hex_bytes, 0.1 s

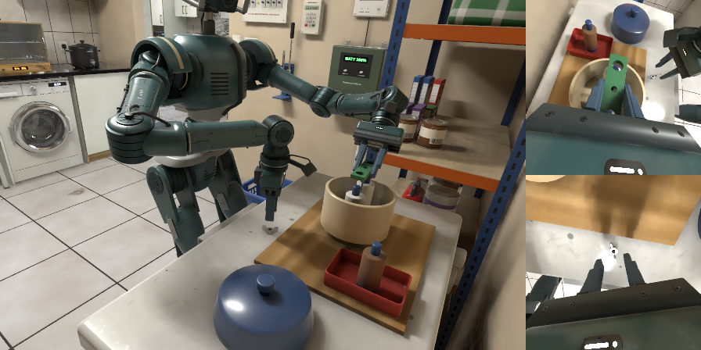R 44 410 691, 1 100 0, -18 0 -98, 36. L 263 292 708, -39 70 -60, -84 1 55, 31. Base. Camera 1325, 2 41 91, 100 -6 0

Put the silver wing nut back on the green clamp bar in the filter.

7FE801807800800800AC380180381B800800800FEE800800800
